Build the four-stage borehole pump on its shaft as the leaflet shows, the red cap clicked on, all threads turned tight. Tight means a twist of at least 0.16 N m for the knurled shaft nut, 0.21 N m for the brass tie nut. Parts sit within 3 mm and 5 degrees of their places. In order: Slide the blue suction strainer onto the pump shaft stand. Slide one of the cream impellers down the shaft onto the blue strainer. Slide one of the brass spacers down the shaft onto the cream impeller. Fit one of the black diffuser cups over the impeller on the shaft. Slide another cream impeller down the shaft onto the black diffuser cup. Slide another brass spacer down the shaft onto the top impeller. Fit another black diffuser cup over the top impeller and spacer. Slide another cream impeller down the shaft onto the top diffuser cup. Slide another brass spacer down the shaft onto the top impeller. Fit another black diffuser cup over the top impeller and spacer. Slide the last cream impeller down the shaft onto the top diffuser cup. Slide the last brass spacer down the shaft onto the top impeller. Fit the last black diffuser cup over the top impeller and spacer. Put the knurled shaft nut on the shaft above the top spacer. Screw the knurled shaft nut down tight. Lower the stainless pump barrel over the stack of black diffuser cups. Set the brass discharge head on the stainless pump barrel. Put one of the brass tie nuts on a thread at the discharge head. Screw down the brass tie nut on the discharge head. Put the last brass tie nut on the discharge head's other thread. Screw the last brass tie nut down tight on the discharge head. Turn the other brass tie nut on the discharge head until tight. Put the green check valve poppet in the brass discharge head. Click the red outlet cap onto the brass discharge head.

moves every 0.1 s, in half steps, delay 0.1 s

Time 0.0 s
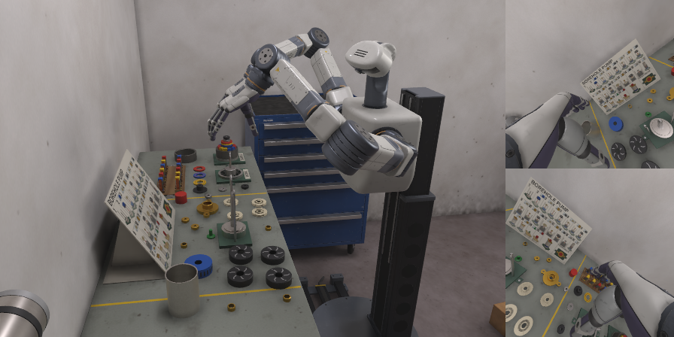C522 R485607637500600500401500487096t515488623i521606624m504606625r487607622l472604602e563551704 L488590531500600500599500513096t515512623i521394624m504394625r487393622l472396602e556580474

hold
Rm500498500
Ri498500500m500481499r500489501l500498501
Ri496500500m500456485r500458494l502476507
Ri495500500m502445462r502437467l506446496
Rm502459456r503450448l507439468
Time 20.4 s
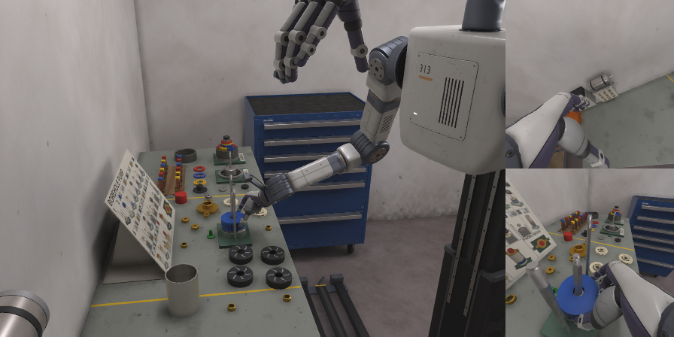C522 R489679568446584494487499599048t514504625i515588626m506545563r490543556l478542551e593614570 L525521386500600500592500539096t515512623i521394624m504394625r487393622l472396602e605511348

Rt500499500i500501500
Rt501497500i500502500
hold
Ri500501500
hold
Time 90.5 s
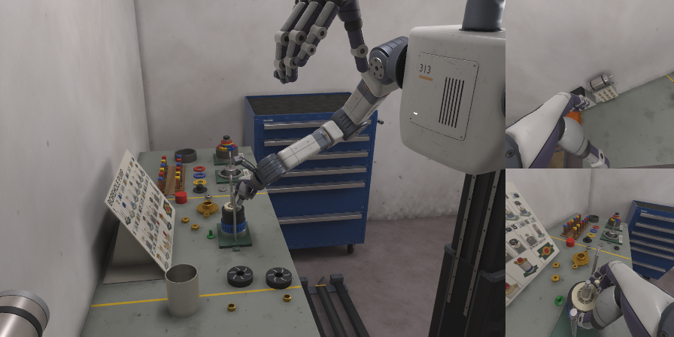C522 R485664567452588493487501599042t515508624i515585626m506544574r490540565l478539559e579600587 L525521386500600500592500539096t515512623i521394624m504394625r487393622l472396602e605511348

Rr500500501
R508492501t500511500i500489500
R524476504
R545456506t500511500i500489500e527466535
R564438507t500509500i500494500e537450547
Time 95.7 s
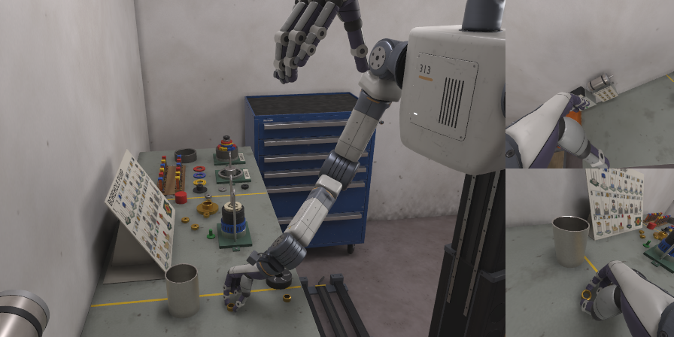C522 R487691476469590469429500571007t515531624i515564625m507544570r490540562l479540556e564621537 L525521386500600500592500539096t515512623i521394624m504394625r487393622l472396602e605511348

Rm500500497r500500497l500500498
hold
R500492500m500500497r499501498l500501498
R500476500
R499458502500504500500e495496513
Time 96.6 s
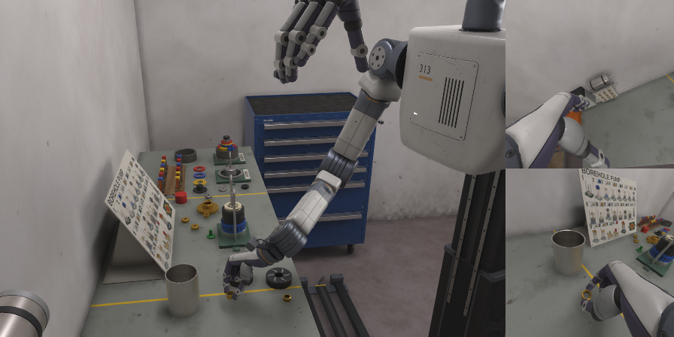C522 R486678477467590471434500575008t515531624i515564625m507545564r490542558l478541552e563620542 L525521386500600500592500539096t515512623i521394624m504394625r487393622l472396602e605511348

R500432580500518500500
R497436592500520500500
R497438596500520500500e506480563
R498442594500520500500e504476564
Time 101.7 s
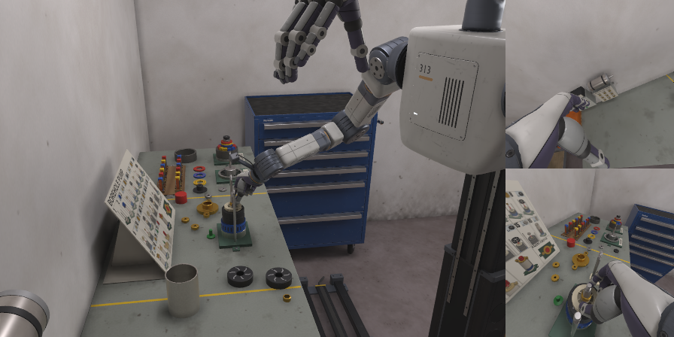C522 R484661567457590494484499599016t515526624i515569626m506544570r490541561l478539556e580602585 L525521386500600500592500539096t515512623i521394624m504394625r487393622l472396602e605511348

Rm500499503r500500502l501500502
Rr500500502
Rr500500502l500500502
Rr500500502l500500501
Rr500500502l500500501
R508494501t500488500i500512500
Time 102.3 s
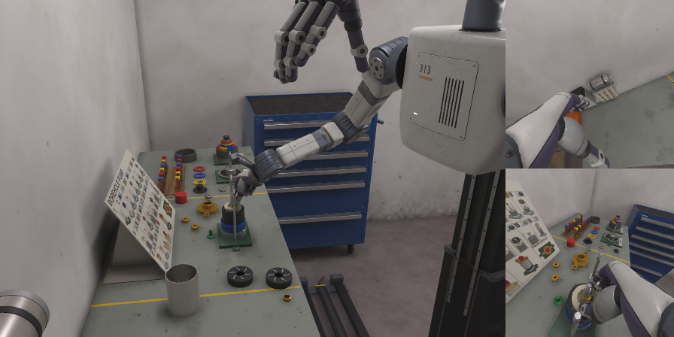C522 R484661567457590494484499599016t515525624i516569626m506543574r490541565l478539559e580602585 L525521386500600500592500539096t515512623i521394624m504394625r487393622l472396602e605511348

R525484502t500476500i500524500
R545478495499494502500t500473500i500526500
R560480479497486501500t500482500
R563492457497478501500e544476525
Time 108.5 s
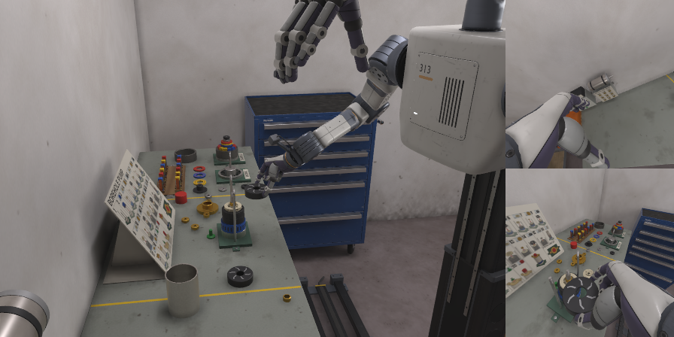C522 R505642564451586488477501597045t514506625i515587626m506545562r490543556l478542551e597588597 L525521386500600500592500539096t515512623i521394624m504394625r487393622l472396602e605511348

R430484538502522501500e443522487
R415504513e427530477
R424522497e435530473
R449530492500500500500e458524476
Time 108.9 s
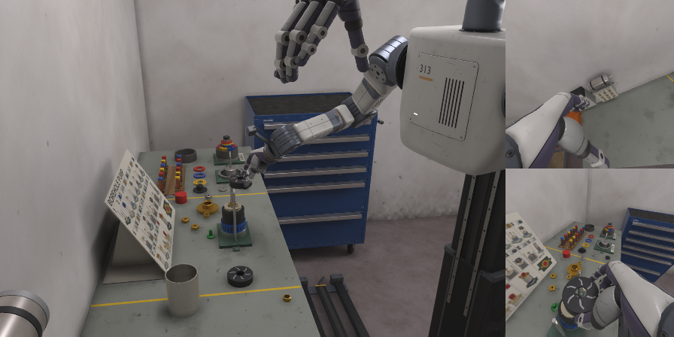C522 R490642568450586493487500599045t514506625i515587626m506545562r490543556l478542551e585593594 L525521386500600500592500539096t515512623i521394624m504394625r487393622l472396602e605511348

R478526495e480514485
R494514498500500500500
hold
hold
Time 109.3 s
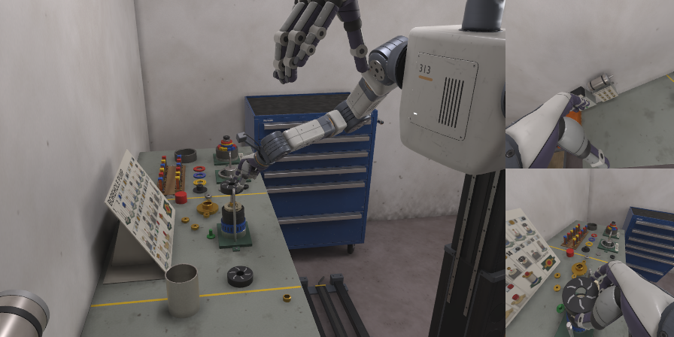C522 R487646568450587494487500599045t514506625i515587626m506545562r490543556l478542551e582595592 L525521386500600500592500539096t515512623i521394624m504394625r487393622l472396602e605511348

hold
hold
hold
hold
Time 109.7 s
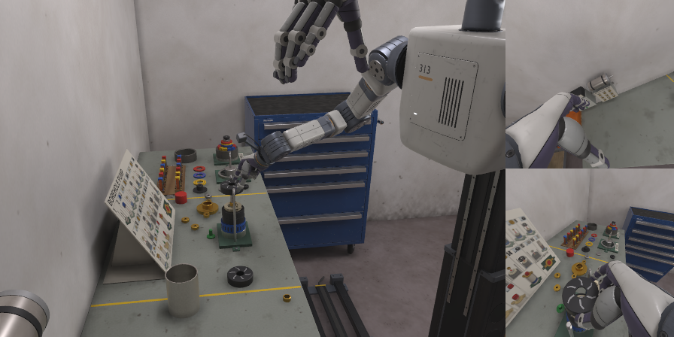C522 R487646567450587494487500599045t514506625i515587626m506545562r490543556l478542551e582595592 L525521386500600500592500539096t515512623i521394624m504394625r487393622l472396602e605511348

hold
hold
hold
R502506501501500503500
R502512501500500506500
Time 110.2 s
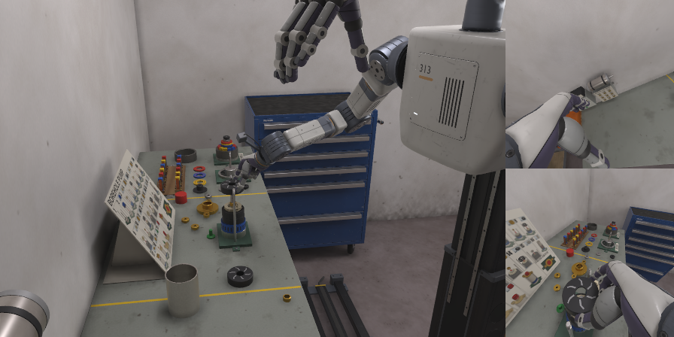C522 R487646568450586494487500599045t514506625i515587626m506545562r490543556l478542551e583595592 L525521386500600500592500539096t515512623i521394624m504394625r487393622l472396602e605511348

R504524502
R501532503
R500544500
R498548499
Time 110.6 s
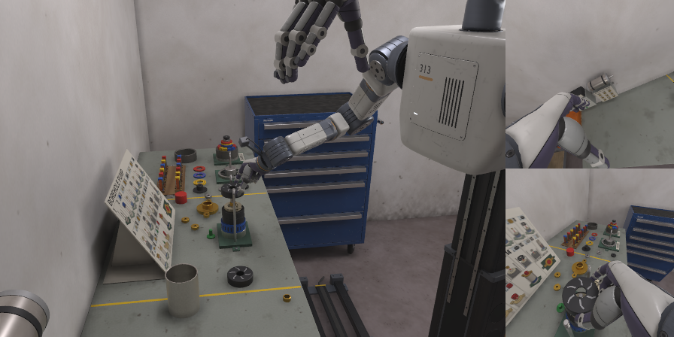C522 R487651568448585493487500599045t514506625i515587626m506545562r490543556l478542551e585598589 L525521386500600500592500539096t515512623i521394624m504394625r487393622l472396602e605511348

R500546500t502517499e501514487
R500540500e497510490
R500532500
R502524501t501513500i501488500
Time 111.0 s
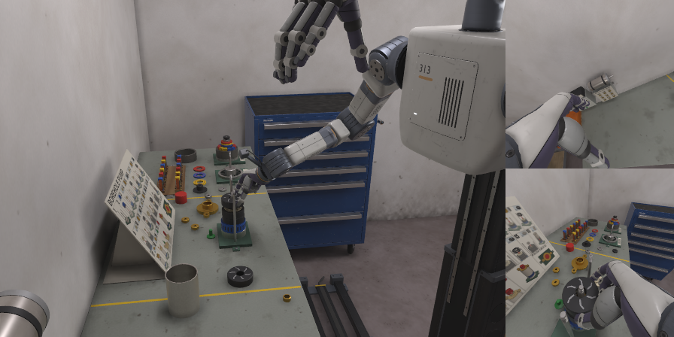C522 R487660568448585493487500599045t515506625i515587626m506545562r490543556l478542551e585600587 L525521386500600500592500539096t515512623i521394624m504394625r487393622l472396602e605511348

R500512500t500504500i500496500
Rt500499500i500501500
R500500500t500497500i500503500
hold
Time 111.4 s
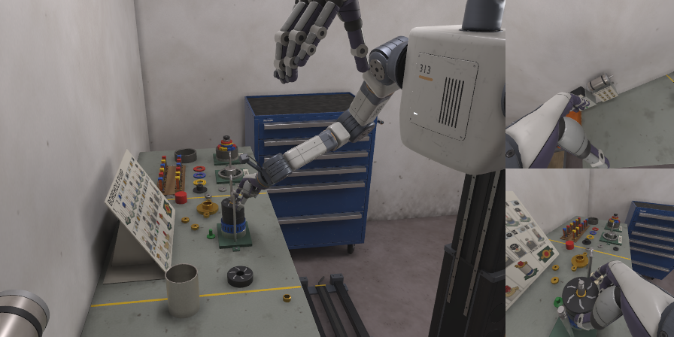C522 R487662568448585493487500599047t515504625i515588626m506545562r490543556l478542551e585601586 L525521386500600500592500539096t515512623i521394624m504394625r487393622l472396602e605511348

hold
Rt500499500i500502500m500499503r500498502l500499502
Rt500499500m500498507r500499504l500499503
Rt500499500i500502500m500499508r500498507l501497504
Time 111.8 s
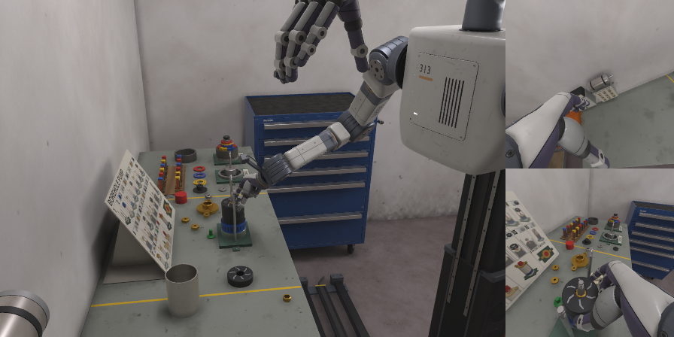C522 R487662568448585493487500599050t515502625i515591626m506544565r490542558l478541553e585601586 L525521386500600500592500539096t515512623i521394624m504394625r487393622l472396602e605511348

Rm500499507l501499505
Rt500499500m500500505r500500504
Rr500500502l500500503
R508496501t500503500i500497500m500501502r500499503l500500503
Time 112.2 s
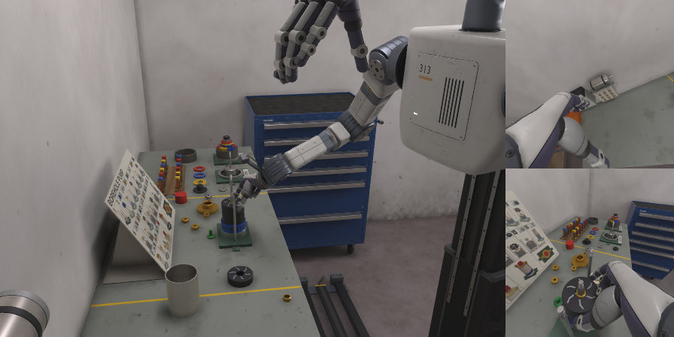C522 R487662568448585493487500599051t515501625i515592626m506543573r490541564l479540558e585601586 L525521386500600500592500539096t515512623i521394624m504394625r487393622l472396602e605511348

R525488502
R546480508
R565474511500498500500t500503500i500497500e546464534
R560478522501496498500t500503500l501500499e544454540
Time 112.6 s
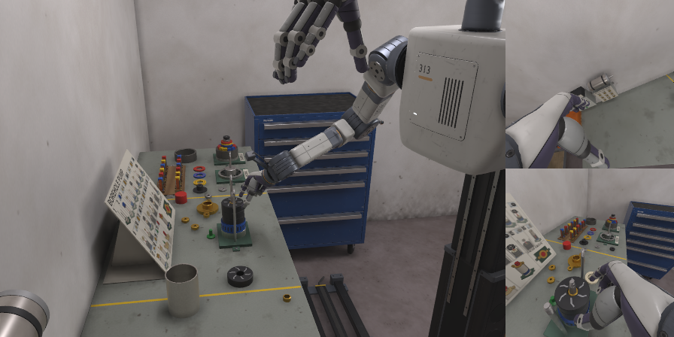C522 R495659569448585493486500599047t515505625i515589626m506544574r490540566l478539560e591597590 L525521386500600500592500539096t515512623i521394624m504394625r487393622l472396602e605511348

R540490534502492496500t500502500l501500500e532452537
R509512547502486494500t500505500i500496500l500500499e511456531
R479532561503480493500t500499500i500501500l500499500e488458530
R458544571503476493500t500506500i500495500m500500499r500500499l500500499e470464525
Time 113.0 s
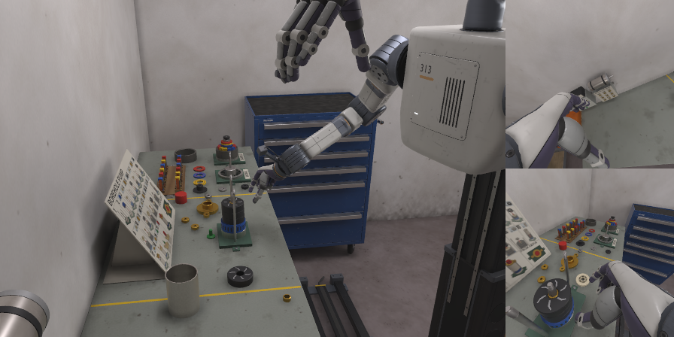C522 R499660578452587490477499597041t515508625i515585626m506544574r490540566l479539559e594588597 L525521386500600500592500539096t515512623i521394624m504394625r487393622l472396602e605511348

R448550578504472491500t500498500i500502500m500499500r500500501l500500501e459470520
R448556578504472491500e453476513
R451560573504472491500m500500501r500500501
R456564564504472491500
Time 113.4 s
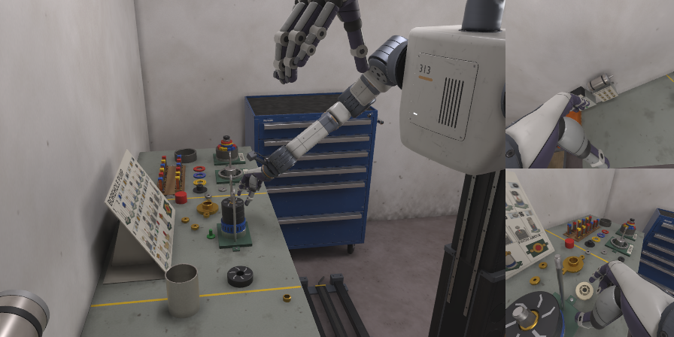C522 R489672593460590483459499591043t515507625i515587626m506543574r490540567l478539560e585584600 L525521386500600500592500539096t515512623i521394624m504394625r487393622l472396602e605511348

R463568554504472491500
R474562537503476493500
R485550520502484494500
R495532507502490496500
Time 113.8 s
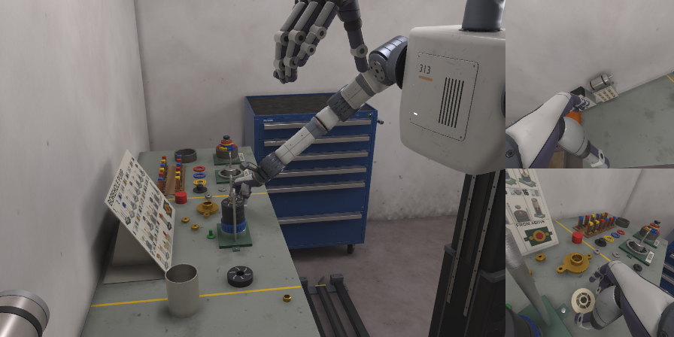C522 R484684601468592479444500583044t515506625i515587626m506544575r490540567l478539560e577588596 L525521386500600500592500539096t515512623i521394624m504394625r487393622l472396602e605511348

hold
hold
hold
hold
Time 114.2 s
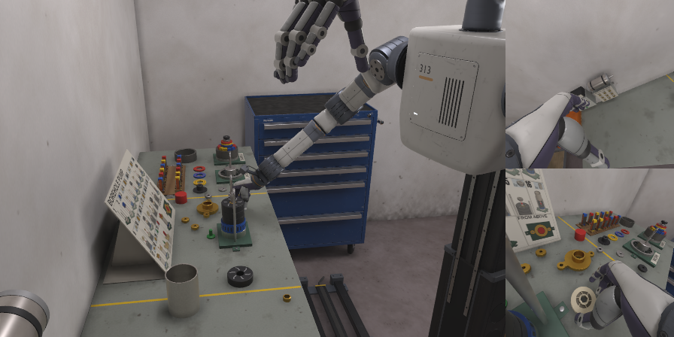C522 R484686601469593479442500582044t515506625i515587626m506544575r490540567l478539560e576588595 L525521386500600500592500539096t515512623i521394624m504394625r487393622l472396602e605511348

R500502500
hold
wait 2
R500510500
R500522500
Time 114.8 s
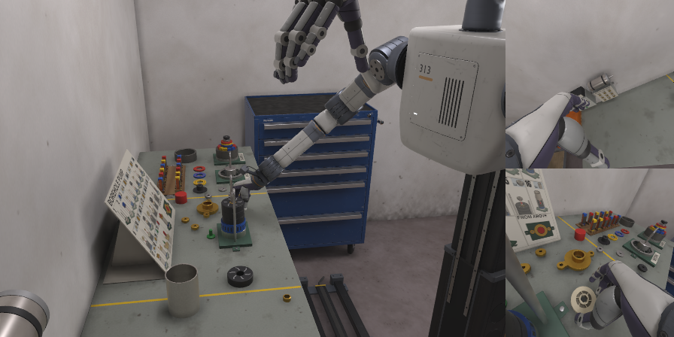C522 R484686601469593479443500582044t515506625i515587626m506544575r490540567l478539560e576589595 L525521386500600500592500539096t515512623i521394624m504394625r487393622l472396602e605511348

R500528500500498500500
R499524502
R502514501500498500500
hold
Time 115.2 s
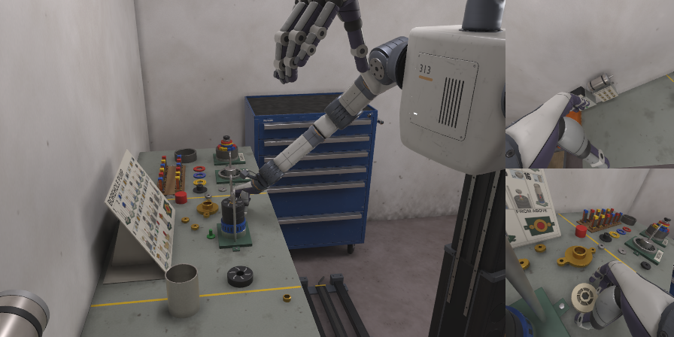C522 R484691601469593478442500581044t515506625i515587626m506544575r490540567l478539560e575593592 L525521386500600500592500539096t515512623i521394624m504394625r487393622l472396602e605511348

R500502500
Rt500504500i500497500
Rt500504500
hold
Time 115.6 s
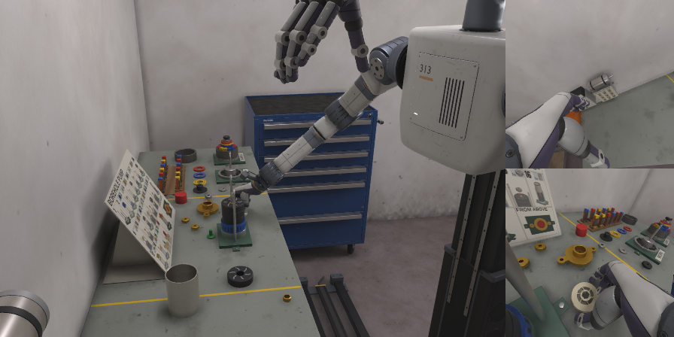C522 R484691601470593478441500581041t516508625i515585626m506544575r490540567l478539560e575593592 L525521386500600500592500539096t515512623i521394624m504394625r487393622l472396602e605511348

Rt499503500i500497500
Rt499503500
Ri500497500
Rt499503500i500497500
Rt499504500i500496500
Ri500496500
Ri500495500
Rt500504500i500495500
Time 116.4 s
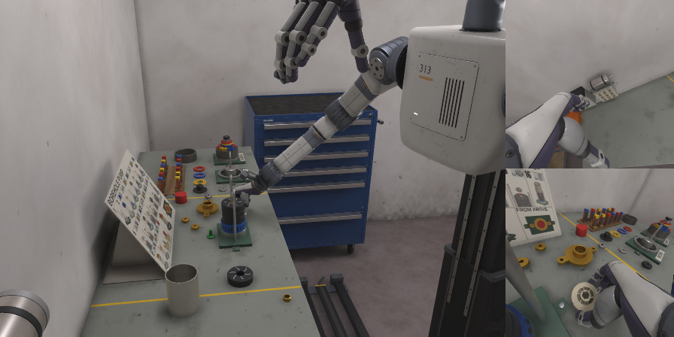C522 R484691601469593478441500581035t515511625i515578626m506544575r490540567l478539560e575593592 L525521386500600500592500539096t515512623i521394624m504394625r487393622l472396602e605511348

Rt500499500i500498500
Rt500504499i500495499m500500499r500500498l501500499
Rt500506500i501494499m500500497r500500497l501500497
Rt500508499i501493499r500500497
Rt500507500m500500497r500500497l500500497
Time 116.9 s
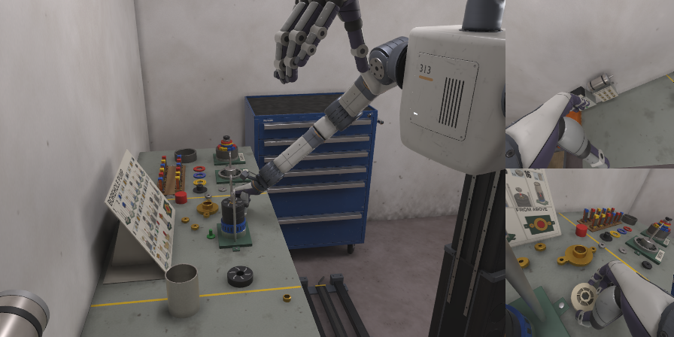C522 R484691601469593478441500581034t516511624i515577625m506544572r490540564l479539558e575593592 L525521386500600500592500539096t515512623i521394624m504394625r487393622l472396602e605511348

Ri500494499m500500497r500500497
Rm500500497r500500497l500500498
hold
Rm500500497r500501498l500501498
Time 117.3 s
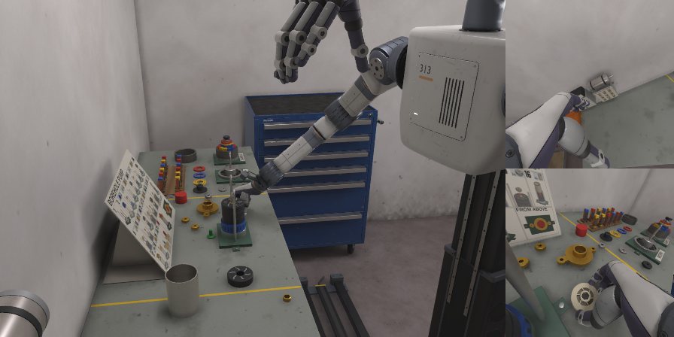C522 R484691601470593478441500581034t516511625i515576625m506544569r490540561l479539555e575593592 L525521386500600500592500539096t515512623i521394624m504394625r487393622l472396602e605511348

R500494500
R500480500
R499454502e502458531
R499428502e501432544
R500410500e498412551
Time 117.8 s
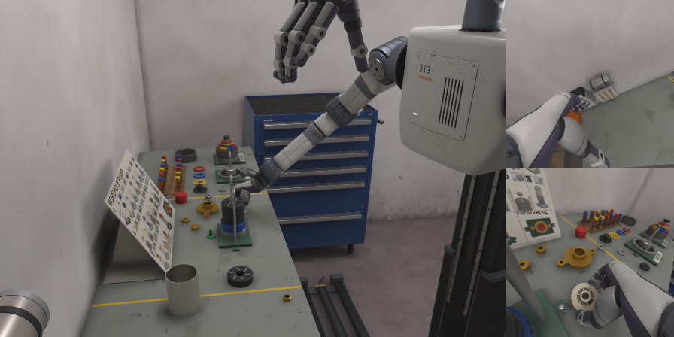C522 R484685602469593478442500581034t515511625i515576625m506544567r490541559l478540554e576585597 L525521386500600500592500539096t515512623i521394624m504394625r487393622l472396602e605511348

R500398500500498500500
R500394500
R499392497e496394535
R498394488e518424525
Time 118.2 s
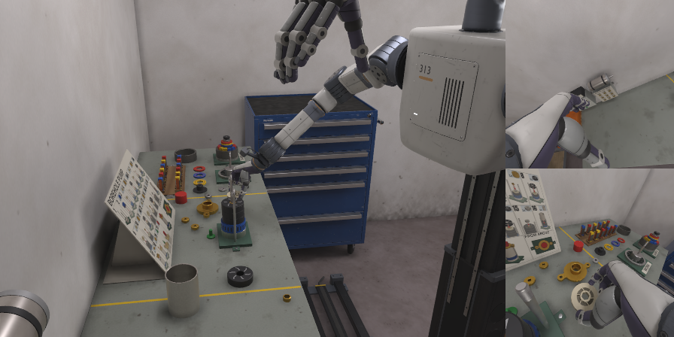C522 R484665602469593478441499581034t515511625i515576625m506544567r490541559l478540554e575565606 L525521386500600500592500539096t515512623i521394624m504394625r487393622l472396602e605511348

R499394482500498500500e547462517
R503398471e565498509
R503406456500498500500e560522501
R502422436e547546491
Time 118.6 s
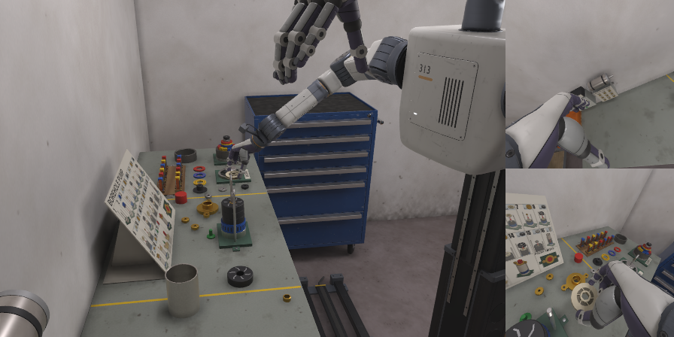C522 R484644597470593478440499580034t515511625i515576625m506544567r490541559l478540554e585561609 L525521386500600500592500539096t515512623i521394624m504394625r487393622l472396602e605511348

R500448416500498500500e527568481
R499476402e503568477
R499496398
R498522415498498499500
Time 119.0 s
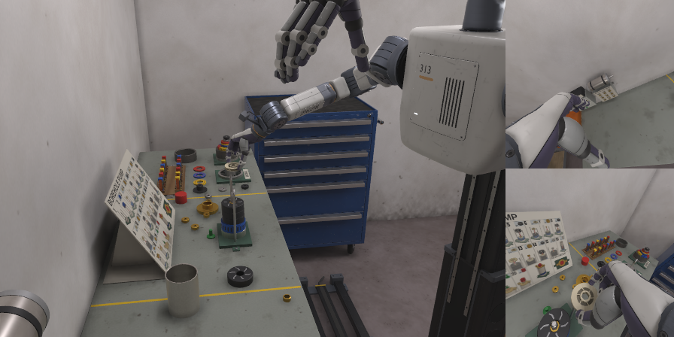C522 R484634580470593478440499580034t515511625i515576625m506544567r490541559l478540554e587573605 L525521386500600500592500539096t515512623i521394624m504394625r487393622l472396602e605511348

R500548437
R499560465
R502554486500500500500e490526487
R502536496
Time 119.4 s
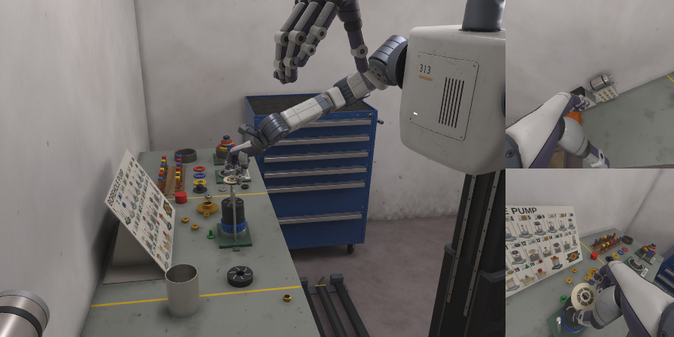C522 R484643568470593477439500579034t515511625i515576625m506544567r490541559l478540554e582579602 L525521386500600500592500539096t515512623i521394624m504394625r487393622l472396602e605511348

hold
hold
hold
R500500500
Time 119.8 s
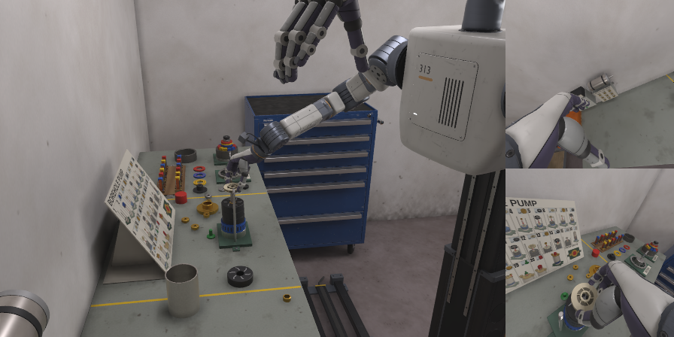C522 R484646568470593477439500579034t515511625i515576625m506544567r490541559l478540554e582580601 L525521386500600500592500539096t515512623i521394624m504394625r487393622l472396602e605511348

hold
hold
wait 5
R499506502498500499500t499503500i500497500
R498512504496502500500t500501500i500499500
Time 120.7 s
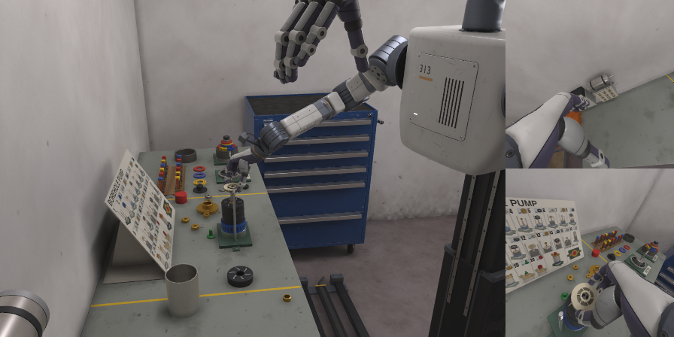C522 R484647568470593477439500579034t515511625i515577625m506544567r490541559l478540554e582580601 L525521386500600500592500539096t515512623i521394624m504394625r487393622l472396602e605511348

R498520504t500501500
R500524500i500499500
R500528500
R500528500
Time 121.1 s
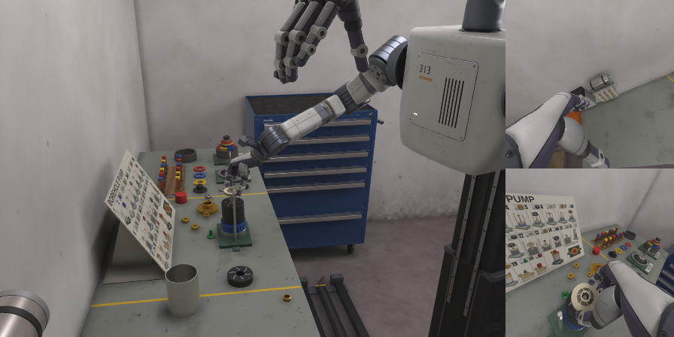C522 R484651568470592476440501580035t515511625i515577625m506544567r490541559l478540554e583583600 L525521386500600500592500539096t515512623i521394624m504394625r487393622l472396602e605511348

R500526500e496510494
R500526500
R500524500
R500522500t501495500i501506500
